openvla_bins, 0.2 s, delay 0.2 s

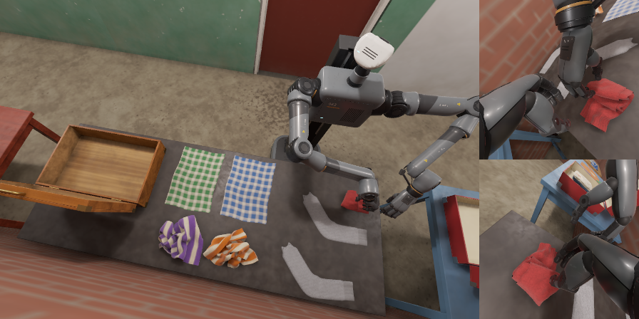R 636 219 1172, -16 34 93, 93 36 3, 26, tips 17 26 124, 25 68 125, 6 68 125, -14 68 121. L 732 230 1119, -3 39 92, 62 -72 32, 40, tips 17 -18 123, 26 -75 124, 6 -75 124, -15 -75 121. Base. Camera 1999, 3 -39 -92

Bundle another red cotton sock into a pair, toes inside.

119 125 122 123 140 116 70 128 128 128 128 128 128 128 128 128 128 128 128 128 128 128 128 128 128 106 128 128 128 128 128 128 128 128 128 128 128 128 128 128 128
